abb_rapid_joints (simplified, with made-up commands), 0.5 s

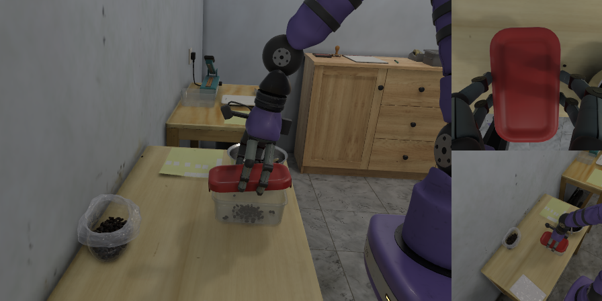R joints 83 22 55 132 -25 28 77, 384 -192 108, 18 2 -98, 7 -100 0, 91, tips 19 -55 147, 18 52 147, -18 52 147, -18 -55 146. Torso joints 409. Camera 416 533 451, 2 -93 -37, -100 -4 4
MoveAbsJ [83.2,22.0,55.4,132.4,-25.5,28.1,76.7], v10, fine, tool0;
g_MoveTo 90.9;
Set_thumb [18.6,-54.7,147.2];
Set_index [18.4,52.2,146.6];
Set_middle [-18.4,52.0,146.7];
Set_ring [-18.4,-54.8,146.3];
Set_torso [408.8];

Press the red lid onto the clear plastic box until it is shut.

MoveAbsJ [80.4,23.3,50.7,132.7,-27.3,25.4,80.1], v40, fine, tool0;
g_MoveTo 76.2;
Set_thumb [18.6,-23.4,144.9];
Set_index [18.4,4.7,137.5];
Set_middle [-18.4,5.4,137.7];
Set_ring [-18.4,-4.1,137.3];
